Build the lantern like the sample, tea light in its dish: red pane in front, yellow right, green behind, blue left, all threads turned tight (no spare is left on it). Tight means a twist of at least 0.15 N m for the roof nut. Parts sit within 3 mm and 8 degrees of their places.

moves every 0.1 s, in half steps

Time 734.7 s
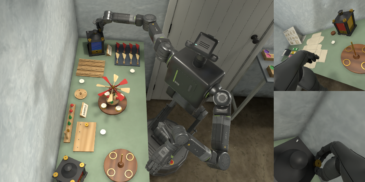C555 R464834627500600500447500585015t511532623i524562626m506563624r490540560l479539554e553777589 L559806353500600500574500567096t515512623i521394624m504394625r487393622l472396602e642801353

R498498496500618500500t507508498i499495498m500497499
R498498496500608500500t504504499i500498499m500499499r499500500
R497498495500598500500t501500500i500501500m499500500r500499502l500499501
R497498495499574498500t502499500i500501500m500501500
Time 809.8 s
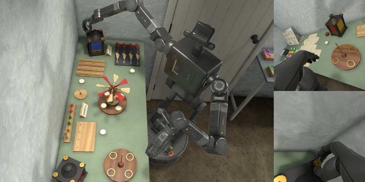C555 R440834621500600500420500561016t513531624i524563625m506562625r491540557l478541552e524743590 L560806373500600500574500567096t515512623i521394624m504394625r487393622l472396602e642801374

R501496497500578500500t502505499i499498499m500498499
R498496496500594500500t501500500i499500500m500499500r500500501l500500501
R501496497500568500500t501499500i500501500m500501500r501499501
R502496499500494500500t501499500i500502500
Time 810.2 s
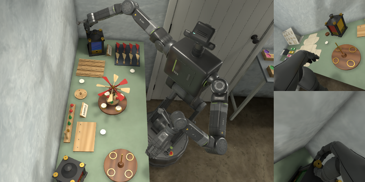C555 R440834621500600500462500592020t512529624i523564625m506564626r490541558l478541552e518747586 L560806373500600500574500567096t515512623i521394624m504394625r487393622l472396602e643801374

R504498500500432500500t501498500i500503500m500501499
R507496501500416500500t501497500i500504500m500502499
R507496501500426500500t500497500m500503499
R503498501500432500500m500503500
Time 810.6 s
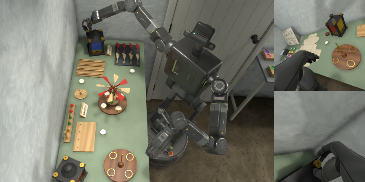C555 R440833621500600500423500564026t514526624i524568625m506566625r491540558l478541552e524743590 L560806372500600500574500567096t515512623i521394624m504394625r487393622l472396602e643801374

R500498500500438500500t500499500m500502500r500500502l500499502
R500498500500440500500t501499500r500499503l501498503
R502498499500440500500t501500500r499501504l500499502
R502498499500440500500t501500500m500500501r499500504l500500502
